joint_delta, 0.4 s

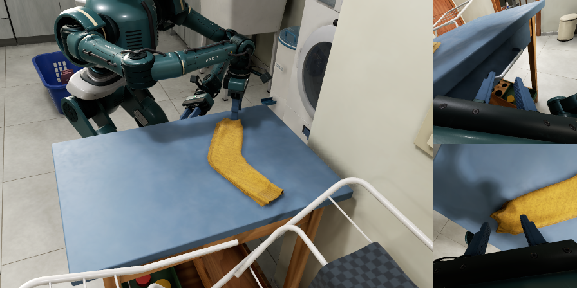R joints 92 18 -86 75 87 -97 41, 535 -72 873, 4 -5 -100, 29 -96 6, 57. L joints 54 37 -90 111 106 -13 -84, 348 -82 768, 4 -96 -29, -87 11 -48, 36. Torso joints 266. Base. Camera 945 -1002 1494, -36 71 -60, 87 49 5

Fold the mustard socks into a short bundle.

R499493503495507492497500 L422491582494435447146500 B500500500
